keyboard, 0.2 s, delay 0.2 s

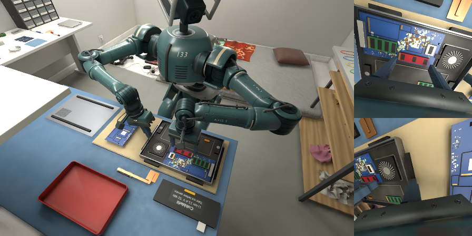R -120 601 465, 30 94 -13, -87 33 37, 0. L 31 587 390, 1 100 0, -92 1 39, 85. Base. Camera 637, 0 73 69, 100 0 0

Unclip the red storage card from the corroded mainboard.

L> d1 f8 j1
